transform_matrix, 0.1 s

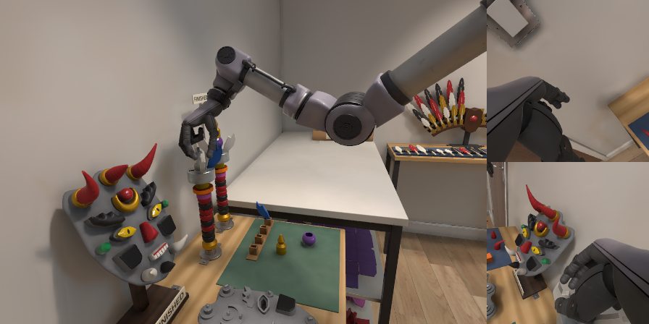R 631 -284 328, -13 23 -97, 81 59 3, 21, tips 15 29 124, 22 65 126, 5 65 125, -12 41 60, -27 39 54. L 592 425 282, 0 0 -100, -100 0 0, 96, tips 15 12 123, 26 -105 124, 5 -106 125, -16 -106 122, -40 -102 103. Base. Camera 307 264 500, 35 -89 -30, -94 -34 -6
right matrix: -0.572 0.810 -0.130 0.631 0.778 0.586 0.226 -0.284 0.259 0.028 -0.965 0.328; gripper: 0.021; thumb: 0.015 0.029 0.124; index: 0.022 0.065 0.126; middle: 0.005 0.065 0.125; ring: -0.012 0.041 0.060; little: -0.027 0.039 0.054
left matrix: 0.000 -1.000 0.000 0.592 -1.000 0.000 0.000 0.425 0.000 0.000 -1.000 0.282; gripper: 0.096; thumb: 0.015 0.012 0.123; index: 0.026 -0.105 0.124; middle: 0.005 -0.106 0.125; ring: -0.016 -0.106 0.122; little: -0.040 -0.102 0.103
base: 0.000 0.000 0.000

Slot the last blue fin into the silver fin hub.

right matrix: -0.425 0.901 -0.083 0.616 0.872 0.432 0.231 -0.302 0.244 0.026 -0.969 0.359; gripper: 0.023; thumb: 0.015 0.028 0.125; index: 0.022 0.066 0.126; middle: 0.005 0.066 0.126; ring: -0.012 0.040 0.065; little: -0.027 0.038 0.058
left matrix: 0.000 -1.000 0.000 0.592 -1.000 0.000 0.000 0.424 0.000 0.000 -1.000 0.282
